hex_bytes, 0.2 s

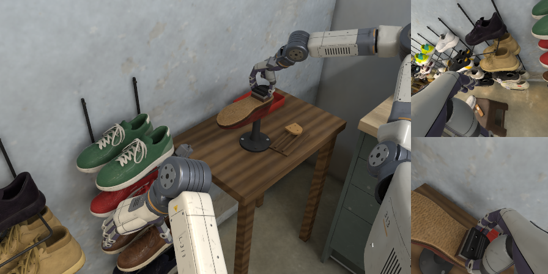R 191 686 1130, -2 100 2, -68 -2 73, 52, tips 15 13 125, 24 80 126, 6 79 126, -10 40 66, -21 39 59. L -141 650 489, 0 100 0, 99 0 -12, 96, tips 15 12 123, 21 -106 124, 4 -106 125, -13 -107 122, -28 -104 102. Base. Camera 917, -1 62 78, 100 1 0

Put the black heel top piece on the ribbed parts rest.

800800800800800800A3882798B74E7EB7367C48007427B68008007E680D8007E6800800800800800800000800800800800800800800800800800800800800800800800800800
